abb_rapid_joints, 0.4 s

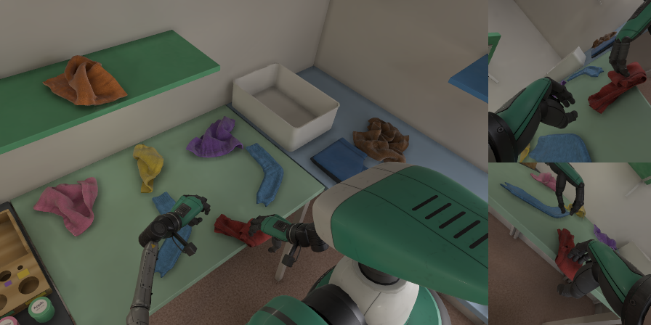R joints 46 53 -80 140 -5 -77 77, 380 -70 22, 24 5 -97, 95 19 25, 62, tips 15 8 124, 21 85 125, 4 85 125, -13 86 122, -28 87 109. L joints 59 45 -63 90 -60 39 115, 544 41 69, 14 -49 -86, -24 83 -50, 14, tips 15 -32 124, 21 -61 125, 4 -62 125, -13 -61 122, -28 -64 109. Torso joints 215. Base. Camera 12 437 1015, 48 -50 -72, -65 -76 9
T_ROB_R: MoveAbsJ [46.5,53.4,-80.3,140.5,-4.7,-77.2,77.4], vmax, fine, tool0;
T_ROB_R: g_MoveTo 61.6;
T_ROB_R: Set_thumb [15.3,8.5,124.3];
T_ROB_R: Set_index [20.9,84.9,125.2];
T_ROB_R: Set_middle [4.4,85.2,125.1];
T_ROB_R: Set_ring [-12.6,85.9,121.7];
T_ROB_R: Set_little [-27.9,87.4,109.0];
T_ROB_L: MoveAbsJ [59.1,45.5,-62.8,90.1,-59.5,39.3,114.7], vmax, fine, tool0;
T_ROB_L: g_MoveTo 14.2;
T_ROB_L: Set_thumb [14.7,-32.0,124.2];
T_ROB_L: Set_index [21.1,-60.8,124.9];
T_ROB_L: Set_middle [3.8,-61.7,125.3];
T_ROB_L: Set_ring [-12.8,-61.5,121.7];
T_ROB_L: Set_little [-28.0,-63.6,109.2];
Set_torso [214.6];
Set_base [0.0,0.0,0.0];

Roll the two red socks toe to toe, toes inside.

T_ROB_R: MoveAbsJ [39.0,53.9,-85.7,137.9,-32.5,-74.2,87.1], vmax, fine, tool0;
T_ROB_R: g_MoveTo 60.0;
T_ROB_R: Set_thumb [15.5,9.0,124.3];
T_ROB_R: Set_index [20.9,83.9,125.2];
T_ROB_R: Set_middle [4.5,84.9,125.5];
T_ROB_R: Set_ring [-12.6,85.4,121.8];
T_ROB_R: Set_little [-27.8,87.4,109.0];
T_ROB_L: g_MoveTo 14.1;
T_ROB_L: Set_thumb [14.8,-31.9,124.2];
T_ROB_L: Set_index [21.1,-60.0,124.9];
T_ROB_L: Set_middle [3.9,-61.7,125.3];
T_ROB_L: Set_ring [-12.7,-60.7,121.7];
T_ROB_L: Set_little [-27.9,-62.8,109.1];
Set_base [0.1,-0.1,0.0];
